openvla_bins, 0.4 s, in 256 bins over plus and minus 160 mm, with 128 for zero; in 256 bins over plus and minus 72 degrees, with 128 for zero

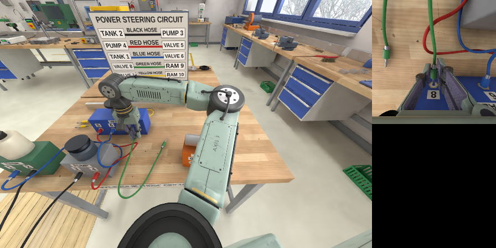R -237 51 585, 1 71 70, -100 3 -2, 14. Base. Head -16 44. Camera 501, 0 -72 -69

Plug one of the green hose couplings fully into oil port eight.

128 123 134 128 128 128 16 128 128 128 128 128
